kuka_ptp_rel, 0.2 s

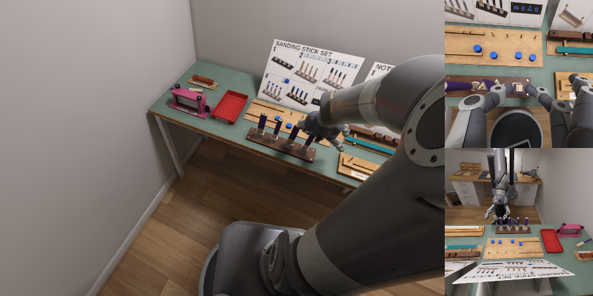R joints 11 0 -2 133 -22 21 105, 531 -131 148, 46 -20 -87, -33 -94 4, 25, tips 0 -26 176, 30 104 171, 0 23 178, -30 106 170. Torso joints 712. Base. Camera 12 166 715, 57 8 -82, 13 -99 0

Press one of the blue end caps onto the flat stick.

GRIP(26.1)
SET_index({index_x 0.0, index_y 7.5, index_z -5.2})
SET_ring({ring_x 0.0, ring_y 8.8, ring_z -6.8})
